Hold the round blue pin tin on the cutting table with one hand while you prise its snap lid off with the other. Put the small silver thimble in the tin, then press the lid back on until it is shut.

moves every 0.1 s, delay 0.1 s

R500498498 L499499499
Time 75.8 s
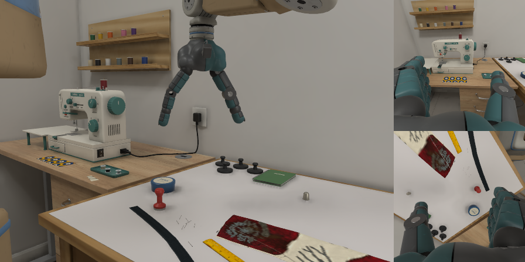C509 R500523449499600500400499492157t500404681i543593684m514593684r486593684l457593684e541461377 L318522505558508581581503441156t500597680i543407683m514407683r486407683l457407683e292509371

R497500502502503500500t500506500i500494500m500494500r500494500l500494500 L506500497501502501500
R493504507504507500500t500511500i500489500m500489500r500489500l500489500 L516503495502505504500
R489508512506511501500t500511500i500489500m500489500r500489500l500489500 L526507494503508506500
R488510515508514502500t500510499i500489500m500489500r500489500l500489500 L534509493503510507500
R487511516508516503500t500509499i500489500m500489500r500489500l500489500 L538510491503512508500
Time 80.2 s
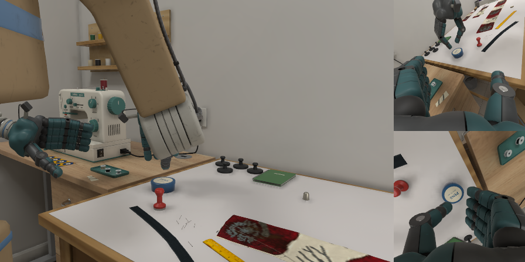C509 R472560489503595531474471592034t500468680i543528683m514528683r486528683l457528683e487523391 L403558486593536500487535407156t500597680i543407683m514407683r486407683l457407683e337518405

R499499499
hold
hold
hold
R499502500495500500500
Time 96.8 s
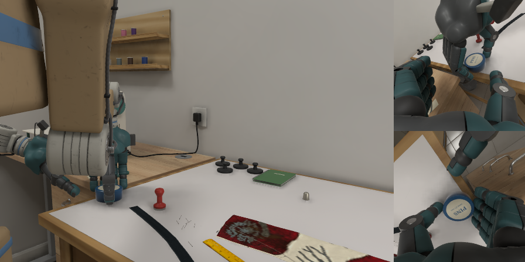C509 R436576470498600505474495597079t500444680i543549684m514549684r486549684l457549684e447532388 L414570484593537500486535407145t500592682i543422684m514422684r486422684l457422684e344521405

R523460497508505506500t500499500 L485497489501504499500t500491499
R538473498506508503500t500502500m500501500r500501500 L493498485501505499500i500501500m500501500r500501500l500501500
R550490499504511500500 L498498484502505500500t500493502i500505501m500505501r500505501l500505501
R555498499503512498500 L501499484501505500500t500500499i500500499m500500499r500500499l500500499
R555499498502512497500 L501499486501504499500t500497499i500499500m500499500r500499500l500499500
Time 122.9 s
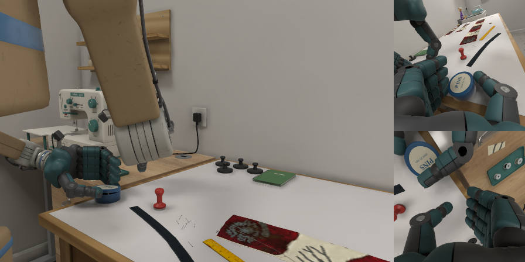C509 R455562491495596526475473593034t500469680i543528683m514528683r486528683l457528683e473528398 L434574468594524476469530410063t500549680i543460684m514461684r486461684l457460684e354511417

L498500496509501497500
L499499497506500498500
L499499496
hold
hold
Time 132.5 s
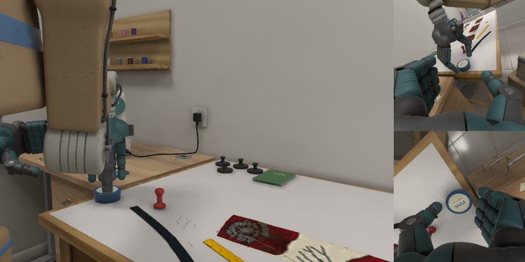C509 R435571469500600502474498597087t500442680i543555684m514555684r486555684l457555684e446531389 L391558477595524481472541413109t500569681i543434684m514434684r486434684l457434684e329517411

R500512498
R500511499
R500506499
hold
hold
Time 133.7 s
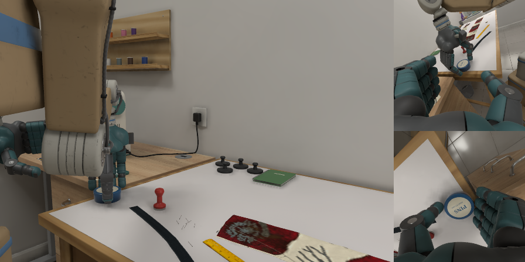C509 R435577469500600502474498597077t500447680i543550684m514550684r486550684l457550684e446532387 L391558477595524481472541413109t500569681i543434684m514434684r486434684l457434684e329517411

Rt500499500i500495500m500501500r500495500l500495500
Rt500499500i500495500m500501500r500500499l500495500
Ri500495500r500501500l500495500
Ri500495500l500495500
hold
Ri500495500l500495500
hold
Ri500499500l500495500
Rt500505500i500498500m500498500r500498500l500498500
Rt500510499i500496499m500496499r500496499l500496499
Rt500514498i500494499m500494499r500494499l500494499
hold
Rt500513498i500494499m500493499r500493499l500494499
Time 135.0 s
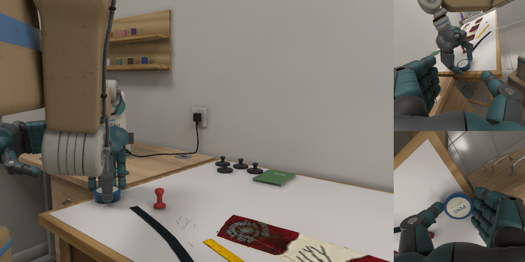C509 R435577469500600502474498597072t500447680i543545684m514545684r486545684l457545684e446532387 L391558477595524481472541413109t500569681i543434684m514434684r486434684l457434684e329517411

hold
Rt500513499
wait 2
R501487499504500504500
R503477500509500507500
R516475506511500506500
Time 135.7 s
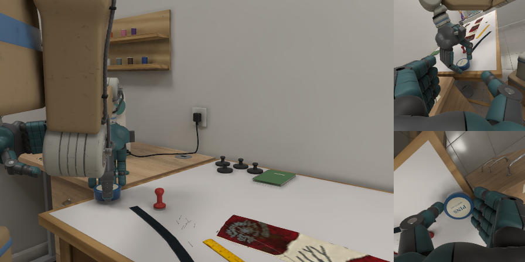C509 R435573469496600506475493596071t500448680i543545683m514545683r486545683l457545683e447532387 L391558477595524481472541413109t500569681i543434684m514434684r486434684l457434684e329517411

R531479514510500503500
R542487522508500500500
R546495526507501497500
R546498526506501495500
R545499524505501495500
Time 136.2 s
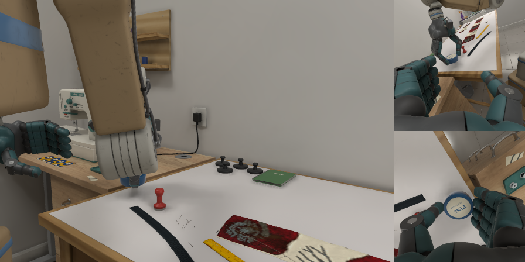C509 R454567479495597522475478594071t500448680i543545683m514545683r486545683l457545683e468532387 L391558477595524481472541413109t500569681i543434684m514434684r486434684l457434684e329517411

R543501523502501495500
R539504521498500496500
R524508513492500498500
R508510505488501500500
R499509501488500501500
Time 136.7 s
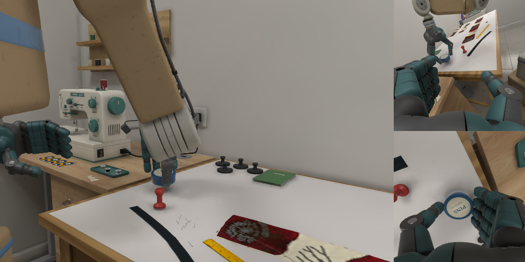C509 R473571489501599516474485595071t500448680i543545683m514545683r486545683l457545683e486525397 L391558477595524481472541413109t500569681i543434684m514434684r486434684l457434684e329517411

R498508499490500501500
R499509499493500500500
R499511499497500500500
R500507498
R500501498
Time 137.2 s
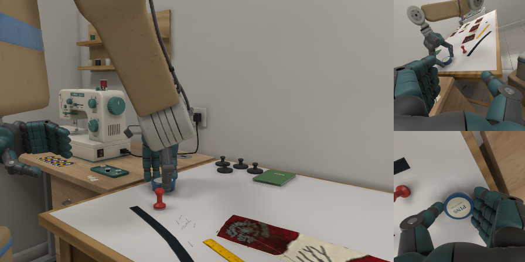C509 R472577489499600502474498597071t500448680i543545683m514545683r486545683l457545683e483522406 L391558477595524481472541413109t500569681i543434684m514434684r486434684l457434684e329517411

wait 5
R499499498
hold
hold
hold
Rt500510499i500496499m500495499r500495499l500496499
R499499499t500503500i500499500m500498500r500498500l500499500
Rt500499500i500501500m500501500r500501500l500501500
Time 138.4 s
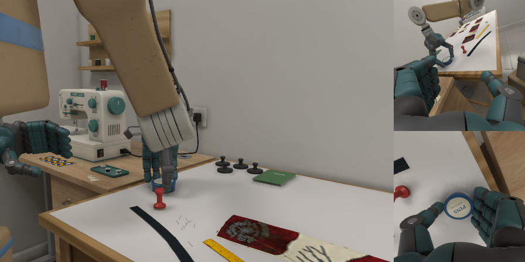C509 R472577489500600503474497597073t500447680i543545683m514545683r486545683l457545683e483522406 L391558477595524481472541413109t500569681i543434684m514434684r486434684l457434684e329517411

Rt500499500i500501500m500501500r500501500l500501500
Rt500498500i500502500m500502500r500502500l500502500
Rt500498500i500503500m500503500r500503500l500503500
R499499499t500494500i500507500m500508500r500507500l500507500
Rt500488500i500513500m500514500r500513500l500513500
Rt500485500i500516500m500517500r500516500l500516500
Ri500513500r500513500l500513500
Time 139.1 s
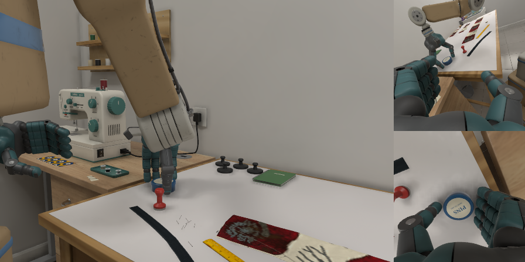C509 R472578489500600502474498597091t500439680i543556684m514556684r486556684l457556684e483522406 L391558477595524481472541413109t500569681i543434684m514434684r486434684l457434684e329517411

Rt500493500i500508500m500508500r500508500l500508500
Rt500497500
hold
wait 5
R499495499
R499483498503500500500
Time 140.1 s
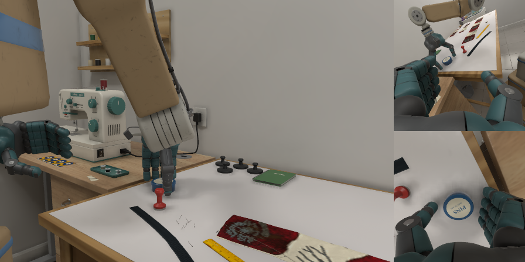C509 R472578489500600502474498597109t500431680i543566684m514566684r486566684l457566684e483522406 L391558477595524481472541413109t500569681i543434684m514434684r486434684l457434684e329517411

R499469497507500499500
R499459492511500499500
R497455487513500499500
R496457481513500498500
R496461477513500498500
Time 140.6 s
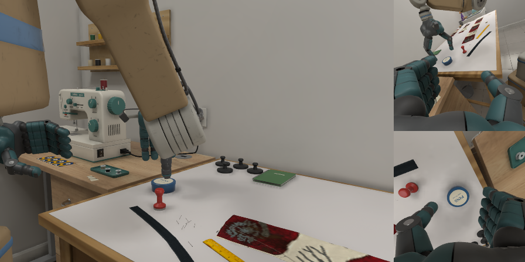C509 R472559486501598520474481595110t500431680i543566684m514566684r486566684l457566684e488523398 L391558477595524480472541413109t500569681i543434684m514434684r486434684l457434684e329517411

R496467478512499499500
R497473482510499499500
R498484489505500499500
R499493496
hold
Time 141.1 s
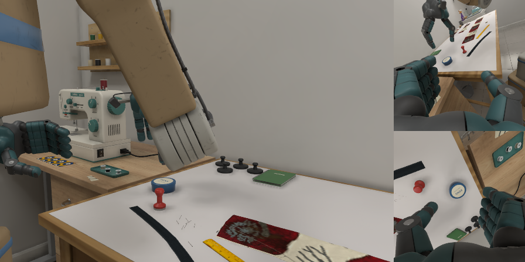C509 R471546477504593536473466590110t500431680i543566684m514566684r486566684l457566684e493525386 L391558477595524481472541413109t500569681i543434684m514434684r486434684l457434684e329517411

hold
hold
R499498498
hold
hold
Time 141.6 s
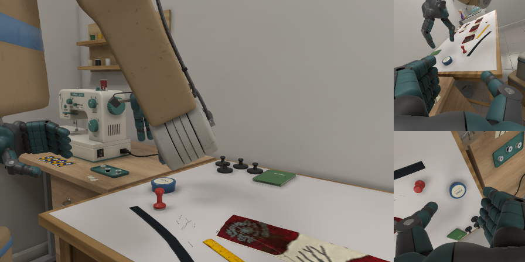C509 R471546477504593536473466590110t500431680i543566684m514566684r486566684l457566684e493525386 L391558477595524481472541413109t500569681i543434684m514434684r486434684l457434684e329517411

hold
hold
hold
hold
hold
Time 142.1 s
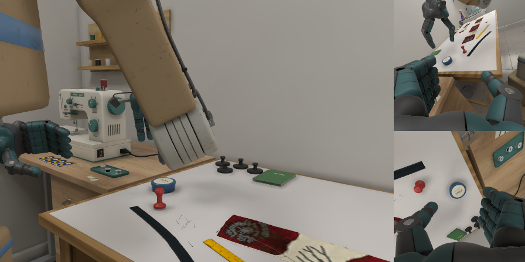C509 R471546477504593536473466590110t500431680i543566684m514566684r486566684l457566684e493525386 L391558477595524481472541413109t500569681i543434684m514434684r486434684l457434684e329517411

hold
hold
hold
hold
hold
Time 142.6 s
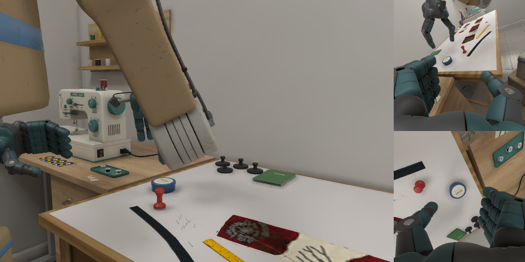C509 R471546477504593536473466590110t500431680i543566684m514566684r486566684l457566684e493525386 L391558477595524481472541413109t500569681i543434684m514434684r486434684l457434684e329517411

done
